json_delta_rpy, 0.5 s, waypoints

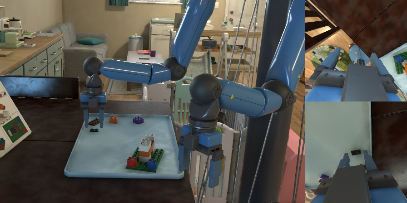R 482 -378 37, 0 0 -100, 80 -60 0, 46. L 536 217 100, 0 0 -100, 0 -100 0, 94. Base. Camera 1182 784 547, -62 -73 -29, -77 64 4

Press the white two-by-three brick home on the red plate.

{"right": {"position": {"x": -0.8, "y": 0.2, "z": -12.4}, "rotation": {"roll": 0.0, "pitch": 0.0, "yaw": -0.1}}, "base": {"forward": 0.2, "left": 0.1, "turn_left": 0.0}}
